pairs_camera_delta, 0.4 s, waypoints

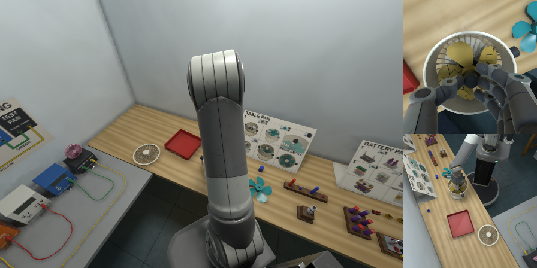R 101 140 887, 3 73 68, 58 54 -60, 26, tips 0 -23 175, 30 19 178, 0 26 178, -30 20 177. Base. Head -27 46. Camera 890, 0 -70 -72

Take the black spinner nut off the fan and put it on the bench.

position x=+0 y=+1 z=-2 rotation rx=-0.1 ry=-26.3 rz=-27.2 grip=-16 thumb thumb_x=+0 thumb_y=+8 thumb_z=-3 index index_x=+0 index_y=-3 index_z=-1 middle middle_x=+0 middle_y=-8 middle_z=-2 ring ring_x=+0 ring_y=-4 ring_z=-1 | base forward=+0 left=+0 turn_left=+0.0
